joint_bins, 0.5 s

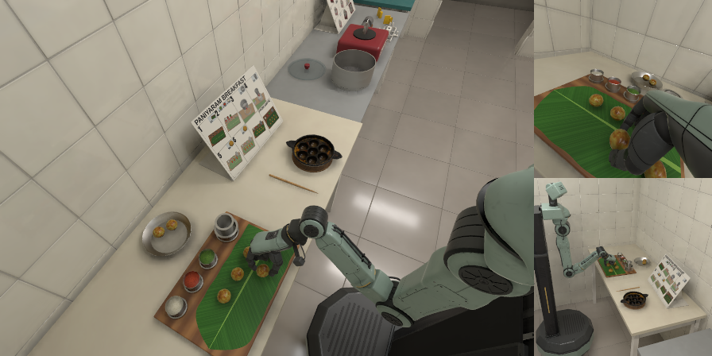R joints 7 -3 131 26 -94 0, 492 78 60, -5 34 -94, 99 17 1, 23, tips 20 26 149, 20 84 150, 8 53 76, -14 51 68. Torso joints 580. Base. Camera 305 324 950, 31 -51 -80, -88 -46 -4

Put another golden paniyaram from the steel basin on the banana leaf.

130 127 123 132 130 119 18 128 128 128 128 128 128 128 128 128 128 128 128 128 128 128 128
